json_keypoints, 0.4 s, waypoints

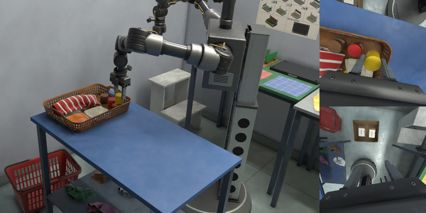R 438 -449 212, 0 0 -100, -26 -97 0, 68. L 553 146 93, 0 0 -100, -82 57 0, 44. Base. Camera 173 1829 947, 9 -88 -47, -99 -13 7
{"right": {"points": [438.0, -448.6, 332.5, 449.4, -406.8, 212.3, 426.6, -491.2, 212.6]}, "left": {"points": [553.4, 146.2, 212.9, 527.2, 164.3, 92.8, 579.8, 127.9, 92.9]}, "base": [0.0, 0.0, 0.000]}

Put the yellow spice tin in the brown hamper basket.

{"right": {"points": [438.1, -448.7, 332.4, 449.5, -406.9, 212.3, 426.7, -491.4, 212.6]}, "left": {"points": [553.2, 146.6, 182.7, 529.4, 162.9, 62.7, 577.2, 129.8, 62.8]}}
